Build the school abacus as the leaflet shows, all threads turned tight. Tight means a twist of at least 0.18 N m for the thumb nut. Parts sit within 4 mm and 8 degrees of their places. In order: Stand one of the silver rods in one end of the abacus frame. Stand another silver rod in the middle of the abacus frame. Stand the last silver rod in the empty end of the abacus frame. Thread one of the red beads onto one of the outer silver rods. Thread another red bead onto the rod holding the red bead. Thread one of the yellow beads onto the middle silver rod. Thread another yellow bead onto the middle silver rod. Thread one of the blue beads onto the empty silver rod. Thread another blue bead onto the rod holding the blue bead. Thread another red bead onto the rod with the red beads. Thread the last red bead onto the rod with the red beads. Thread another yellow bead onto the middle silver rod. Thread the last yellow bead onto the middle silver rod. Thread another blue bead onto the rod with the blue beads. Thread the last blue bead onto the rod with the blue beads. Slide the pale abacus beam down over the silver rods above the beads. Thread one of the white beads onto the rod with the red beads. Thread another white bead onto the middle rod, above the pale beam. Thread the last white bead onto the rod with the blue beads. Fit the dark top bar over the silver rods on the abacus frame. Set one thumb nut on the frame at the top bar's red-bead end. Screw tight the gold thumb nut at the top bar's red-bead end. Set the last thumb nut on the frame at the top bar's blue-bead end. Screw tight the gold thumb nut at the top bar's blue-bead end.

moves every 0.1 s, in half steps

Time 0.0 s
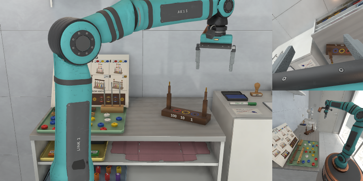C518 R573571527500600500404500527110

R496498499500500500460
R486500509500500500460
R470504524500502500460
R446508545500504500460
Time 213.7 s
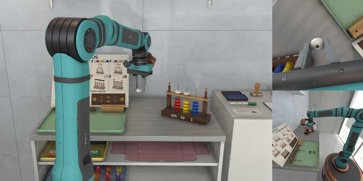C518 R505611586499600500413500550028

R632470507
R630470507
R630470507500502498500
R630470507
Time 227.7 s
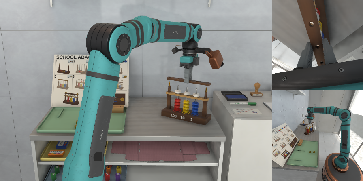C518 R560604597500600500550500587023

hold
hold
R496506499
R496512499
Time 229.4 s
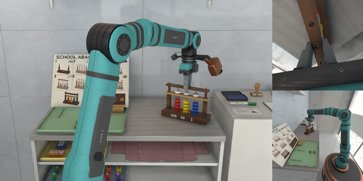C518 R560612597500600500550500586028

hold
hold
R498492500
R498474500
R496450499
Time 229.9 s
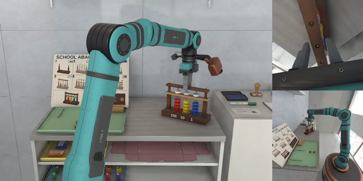C518 R560611597500600500550500586036

R488432497500498500500
R475430494500496500500
R449450490500492500500
R421480485500486500500
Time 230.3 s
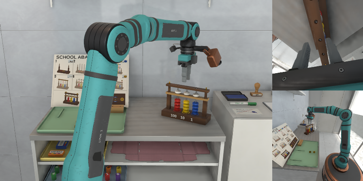C518 R557601596500600500548500587036

R395508483500480500500
R378528479500476500500
R368538476500472500500
R364542475500472500500
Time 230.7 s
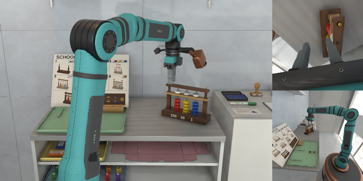C518 R538604593500600500537500593036

R364544475500470500500
R366544476500472500500
R366544476502472500500
R366542476502472500500
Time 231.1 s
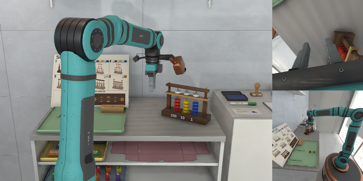C518 R515612589501600500520500598036

R364542475500470502500
R364540475500470502500
R366540476500472502500
R366540474500472500500
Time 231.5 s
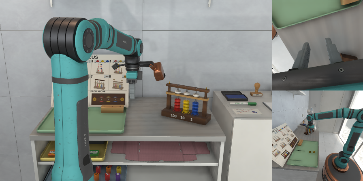C518 R492620585501600500503500600036

R364538473500472500500
R364538475501470502500
R364538475501470502500
R366538476501472502500
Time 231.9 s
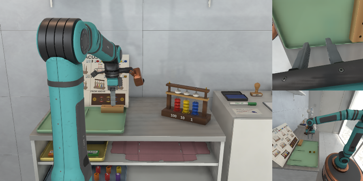C518 R469627581501600500485500599036

R366540476500472502500
R366542476500472502500
R368542476500476502500
R374542478500480502500
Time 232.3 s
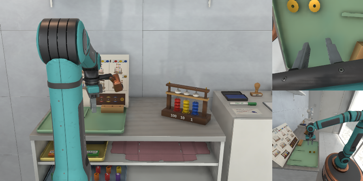C518 R446634577501600500469500595036

R397540481500486502500
R425536486
R459522492
R481510495
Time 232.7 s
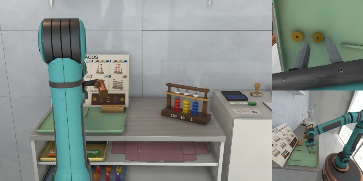C518 R431641574501600499463501593036

hold
hold
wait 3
R502498499
R504498499
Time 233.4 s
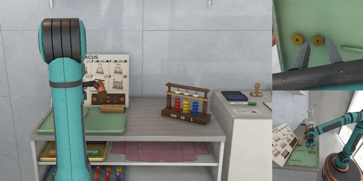C518 R431641574500600499464501593036

hold
hold
hold
R500508498
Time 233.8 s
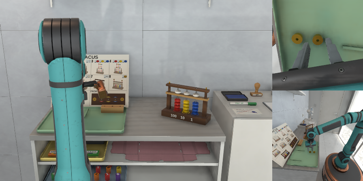C518 R431641574500600499464501593036

R500518498
R500528498
R500530498
R500526498
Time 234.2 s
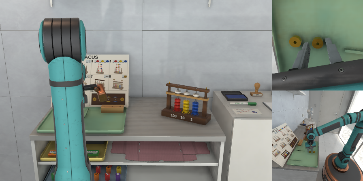C518 R431646574500600499464501593036

R500518498
R500510498
hold
hold
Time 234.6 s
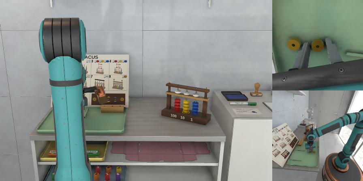C518 R431648574500600499464501593036

R500498498502500500464
hold
hold
hold
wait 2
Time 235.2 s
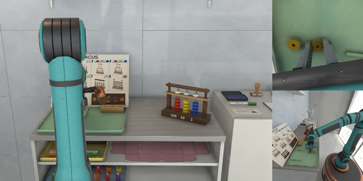C518 R431648574500600500464500593025

R504478501
R512458503500498500500
R537438509500492500500
R566430518500484500500
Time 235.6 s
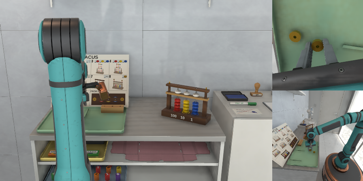C518 R434641575500600500461500592025

R594428527500476500500
R611432533500468498500
R619436535500464498500
R623440536500462498500
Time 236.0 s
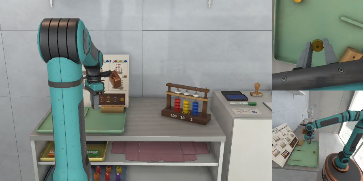C518 R453630581500600500445500583025

R625442536500462498500
R627444537500460498500
R627444537500460498500
R627444537500460500500
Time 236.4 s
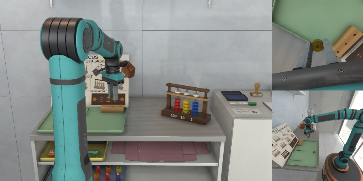C518 R474621588500600500427500568025

R625444536500462500500
R624444538500462498500
R624444538500462498500
R625444536500462498500
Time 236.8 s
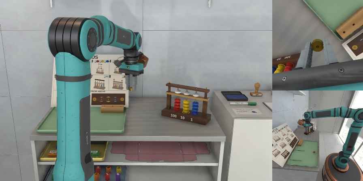C518 R495611594500600500413500550025

R627444537500462500500
R625446536500462500500
R626448539500462498500
R626452539500462498500
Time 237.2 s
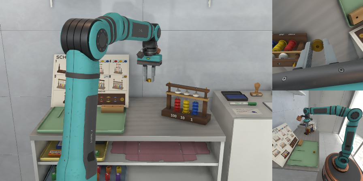C518 R517603601500600500404500529025

R625456536500466498500
R619464535500472500500
R598476528500482500500
R571488521500490498500
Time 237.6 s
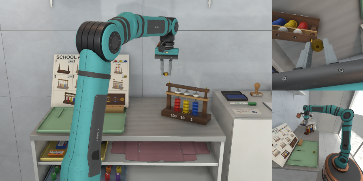C518 R536597607499600500401499514025

R539496509500496498500
R516498504
hold
hold
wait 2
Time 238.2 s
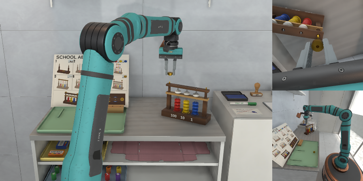C518 R540598608500600500401500513025

hold
R496496499
R494496499
hold
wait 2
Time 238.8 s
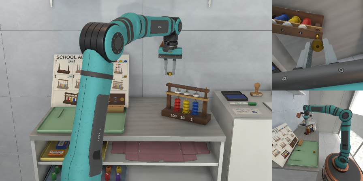C518 R540597608500600500401500513025

R498512500
R500526500
R500536500
R499534498
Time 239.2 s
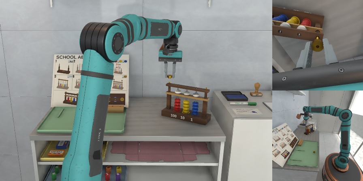C518 R540602609500600500401500513025

R499526498
R499518498500502500500
R498512500500516500500
R498508500500534500500
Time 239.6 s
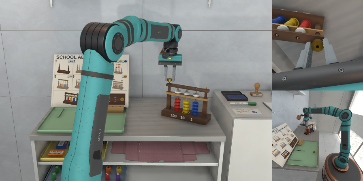C518 R540606609500600500402500518025

R498506500500556500500
R499504498500574500500
R499506498500596498500
R498504500500616498500
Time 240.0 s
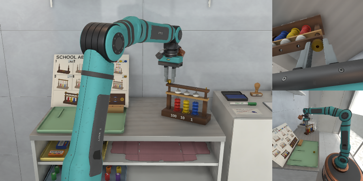C518 R540607609500600500420500560025

R498504500500628498500
R499500498500632500500
R499498498500634500500
R499498498500634500500
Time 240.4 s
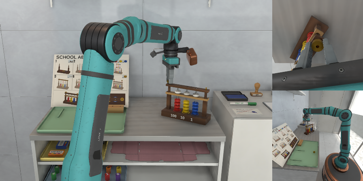C518 R540608609500600500486500599025

R499498498500634500500
R499498498500634500500
R499498498500634500500
R499498498500636500500
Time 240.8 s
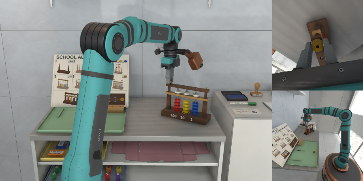C518 R540608609500600500561500579025

R499498498500636500500
R499498498500636500500
R499498498500634500500
R499498498500622500500
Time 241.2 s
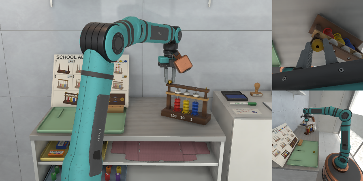C518 R540608608500600500599500511025

R499498498500604500500
R499498498500570500500
hold
hold
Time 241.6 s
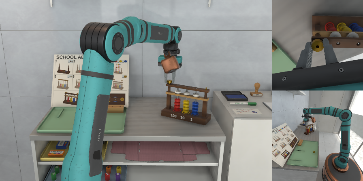C518 R540608608500600500596500472025

hold
R499498498500500500500
hold
R499498498500490500510
R499498498500464500509
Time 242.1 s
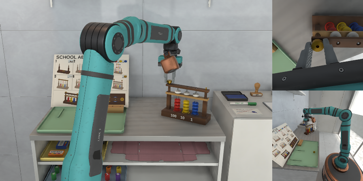C518 R540608608500600500596500473034

R499498498500432500500
R498498500500400500500
R498498500500378500500
R498498500500368500500
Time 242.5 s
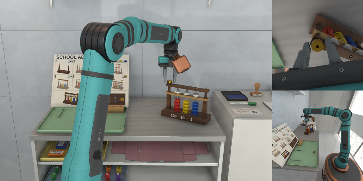C518 R540608608499600500597501523034

R498496500500364498500
R499496498500364498500
R499496498500364498500
R499498498500364500500
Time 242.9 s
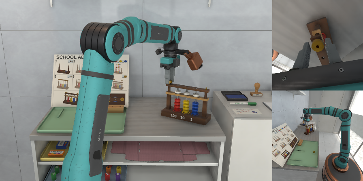C518 R540608608500600499551500586034

R498498500500364500500
R498498500502364500500
R498496500502364500500
R499496498502364500500
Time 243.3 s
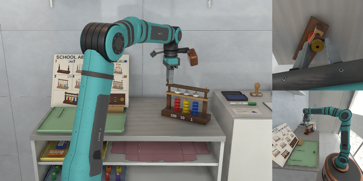C518 R540608609500600500473500596034

R499496498500364500500
R499498498500364500500
R498498500500364500500
R498498500502364500500
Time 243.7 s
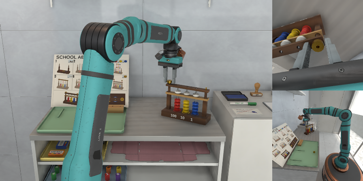C518 R540608608500600499411501546034

R498496500502364500500
R499496498500364500500
R499496498500364500500
R499498498500364500500
